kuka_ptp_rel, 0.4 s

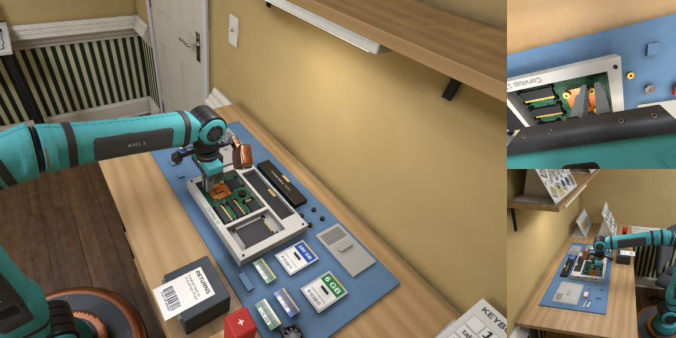R joints 12 -5 106 0 79 3, 590 -113 51, 0 0 -100, 26 96 0, 13. Base. Camera 134 -617 743, 60 44 -67, 65 -75 8

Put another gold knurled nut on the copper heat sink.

PTP_REL {A1 -0.24, A2 0.17, A3 -0.15, A4 0.02, A5 -0.18, A6 47.42}
GRIP(8.6)
